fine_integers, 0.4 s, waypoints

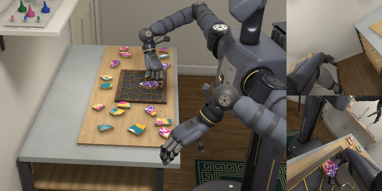R 322 -359 886, 0 0 -100, -16 99 0, 38, tips 15 10 124, 15 83 125, 6 44 73, -10 41 64, -22 40 57. L 421 384 1079, 0 0 -100, -100 0 0, 96, tips 15 12 123, 21 -106 124, 4 -106 125, -13 -107 122, -28 -104 102. Base. Camera 726 1244 1867, -17 -82 -54, -98 20 1
32177,-35863,88569,-2567,31298,29,3775,1468,1042,12435,1476,8270,12526,633,4364,7298,-976,4072,6370,-2216,4020,5719,42116,38437,107945,22215,-22210,-20,9600,1504,1198,12309,2111,-10566,12424,397,-10619,12530,-1255,-10691,12154,-2814,-10436,10223,0,0,0

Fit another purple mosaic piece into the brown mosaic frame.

40097,-29765,89780,-9841,29792,38,3887,1471,1020,12433,1478,8359,12526,633,4369,7435,-975,4046,6536,-2097,3985,5908,42143,38437,107933,22205,-22203,3,9600,1502,1197,12309,2111,-10564,12424,397,-10617,12531,-1256,-10692,12153,-2815,-10435,10223,16,5,-4
